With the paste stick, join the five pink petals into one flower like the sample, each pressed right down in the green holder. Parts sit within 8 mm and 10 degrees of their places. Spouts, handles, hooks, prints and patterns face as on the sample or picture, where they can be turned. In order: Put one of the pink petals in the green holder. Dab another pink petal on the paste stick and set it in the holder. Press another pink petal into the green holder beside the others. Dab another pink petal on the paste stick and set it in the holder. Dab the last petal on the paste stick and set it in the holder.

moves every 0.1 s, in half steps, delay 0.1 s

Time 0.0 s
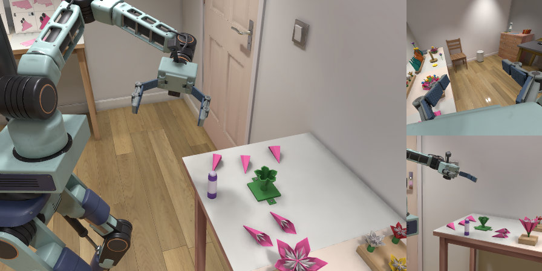C535 R480596407492521403402481504138e407559509

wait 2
R501498494503502493500
R501498485505504486500e506484490
R501496477507508478500e510470483
R498494467511512467500e515462476
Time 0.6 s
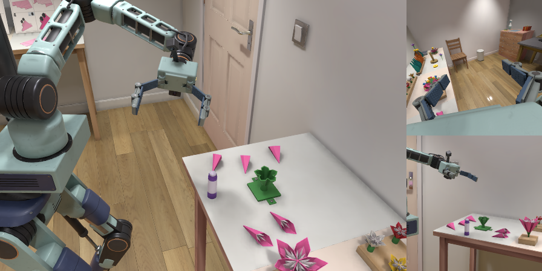C535 R480596404491525404401491507138e409556507

R498494457513516458500e517454469
R496494448515520451500e519444460
R494492440516526445500e521438452
R490494432516530437500e519434442
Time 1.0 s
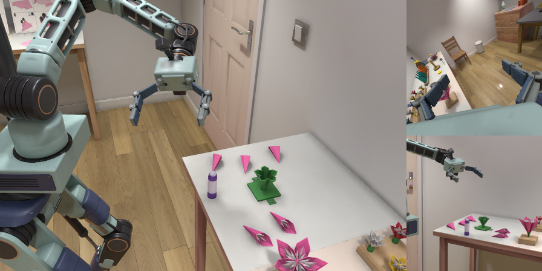C535 R479594395489538408404520520138e413545499

R484496424516538430500e517430432
R478500417518544428500e515428425
R473504412519550424500e509428416
R466508407518556422500e501430409
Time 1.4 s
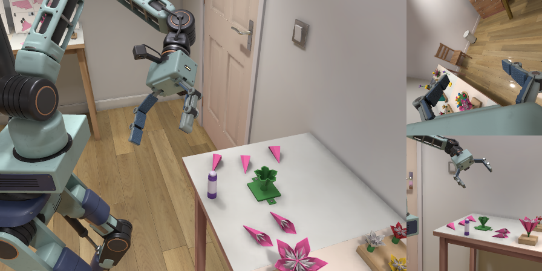C535 R476594378487556418437559551138e417529482

R457512407516562422500e495434402
R452516409516568422500e489440400
R446522412515570425500e480446398
R441526415516574428500e474454397
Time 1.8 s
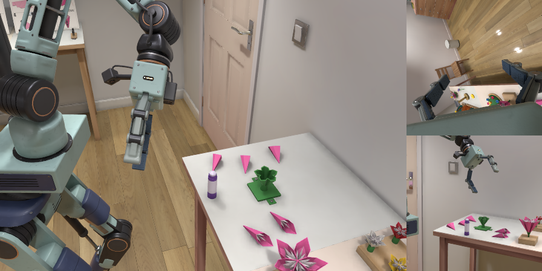C535 R466597358489574434508567574138e415516461

R438530420515574433500e468462401
R438534428514574439500e463470406
R438536437513572443500e461478413
R442536444513568450500e459484421
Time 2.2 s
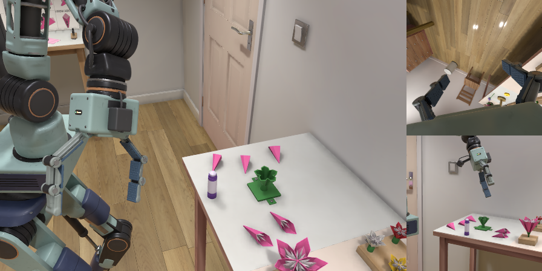C535 R451605339496586450579533551138e407509439

R443538452512564454500e459490430
R448536461512558462500e461494441
R454532470511550469500e466496451
R463526476508542473500e470498460
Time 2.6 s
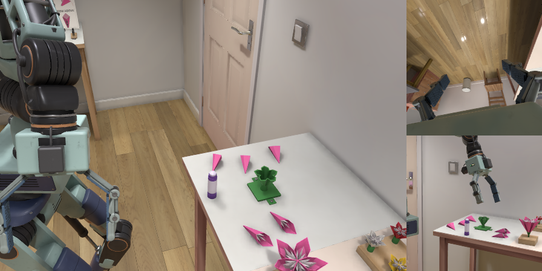C535 R441612331502591458599505516138e398507425

R472522484506532480500
R479516489505524486500
R488508495503514493500
R495502497
